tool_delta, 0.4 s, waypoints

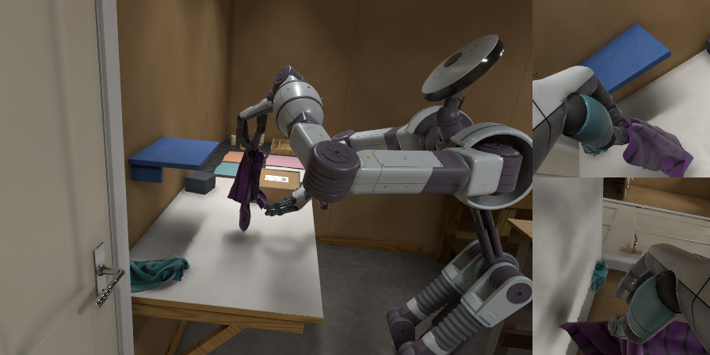R 54 542 1268, -92 38 7, -13 -15 -98, 32, tips 22 32 153, 30 84 155, 6 84 155. L -30 308 1277, 0 100 -1, 100 0 -7, 0, tips 18 -50 154, 25 -67 156, 6 -64 154. Base. Camera 1509, 2 32 95, 100 -7 0

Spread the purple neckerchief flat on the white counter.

R490504526498490498501t500500500i500500500m500500500 L501500500500500500501t508466485i504523490m501510496 B500500500
